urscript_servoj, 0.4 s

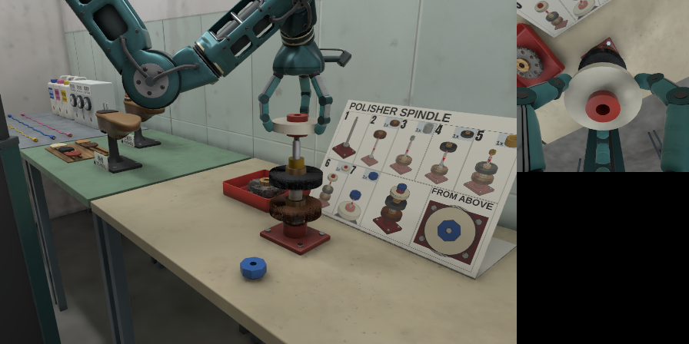R joints -9 23 106 36 -105 134, 489 131 254, 0 0 -100, -31 -95 0, 92, tips 0 -54 153, 47 27 153, -48 28 153. Torso joints 832. Base. Camera 433 -603 389, -3 95 -31, 100 3 -1
servoj([-0.1648, 0.4055, 1.8463, 0.6273, -1.8259, 2.3464])
rq_move(96)
set_thumb([0.000, -0.054, 0.153])
set_index([0.047, 0.027, 0.153])
set_middle([-0.048, 0.028, 0.153])
set_torso([0.832])
set_base([0.000, 0.000, 0.0000])

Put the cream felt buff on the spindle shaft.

servoj([-0.1640, 0.3556, 1.7727, 0.6134, -1.7247, 2.2724])
rq_move(122)
set_thumb([0.000, -0.035, 0.150])
set_index([0.021, 0.010, 0.148])
set_middle([-0.022, 0.011, 0.148])
set_base([0.000, 0.000, -0.0002])
